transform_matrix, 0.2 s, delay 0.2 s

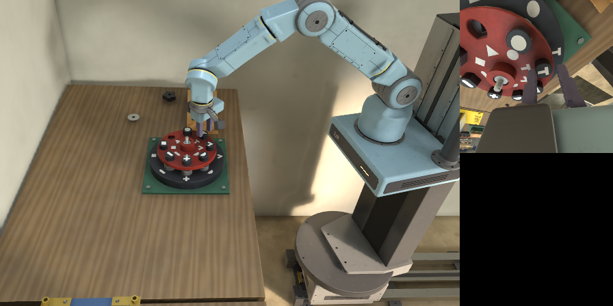R 652 -81 100, 0 0 -100, -86 -51 0, 31. Camera 926 880 880, -28 -71 -65, -95 30 7
matrix: 0.511 -0.859 -0.004 0.652 -0.859 -0.511 0.000 -0.081 -0.002 0.003 -1.000 0.100; gripper: 0.031

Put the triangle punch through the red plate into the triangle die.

matrix: 0.669 -0.743 -0.002 0.625 -0.743 -0.669 -0.001 -0.145 -0.001 0.002 -1.000 0.122; gripper: 0.034
